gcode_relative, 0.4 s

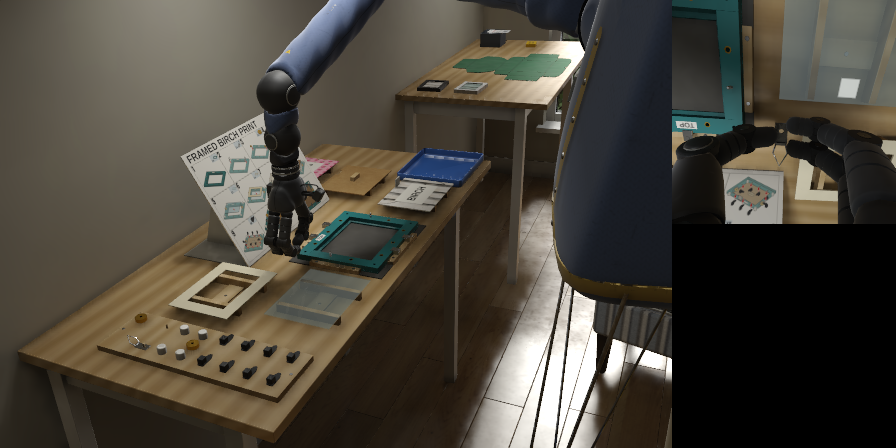R 716 -248 69, 0 1 -100, 20 98 1, 10, tips 0 -19 159, 15 12 160, -15 14 159. Base. Camera 228 1042 773, 26 -87 -43, -96 -26 -6

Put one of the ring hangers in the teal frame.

G91 G1 X-45.0 Y-60.6 Z-19.4 A0.0 B0.1 C0.3 S0.0
